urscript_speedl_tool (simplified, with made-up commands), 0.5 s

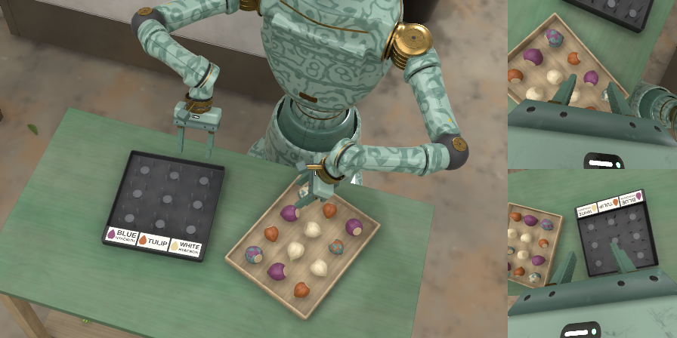R -100 1508 990, -9 87 -48, -98 0 19, 63. L 176 1584 914, -46 89 3, 6 0 100, 57. Base. Camera 1739, 3 85 53, 100 -3 0

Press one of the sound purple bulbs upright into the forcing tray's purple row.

right: speedl(in_tool([-0.042, 0.001, 0.070, 0.00, 0.00, 0.00]), a=5)
right: rq_move(110)
left: speedl(in_tool([-0.037, 0.001, 0.072, 0.00, 0.00, 0.00]), a=5)
left: rq_move(123)
set_base([0.000, 0.000, 0.000])
